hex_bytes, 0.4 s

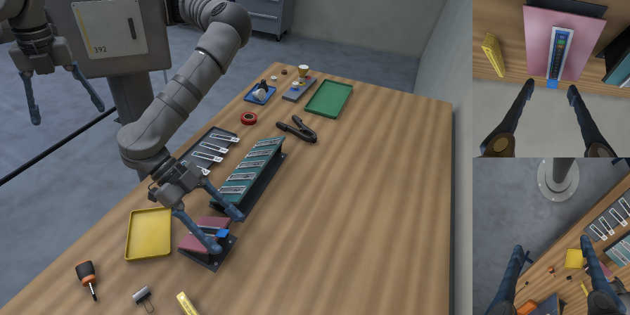R -391 376 570, 0 100 0, 92 0 39, 124. L -20 526 346, 68 62 -39, 50 -1 86, 75. Camera 623, 0 67 74, 100 -1 0

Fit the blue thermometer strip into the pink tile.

80080080080080080000063081045B8008008005B7
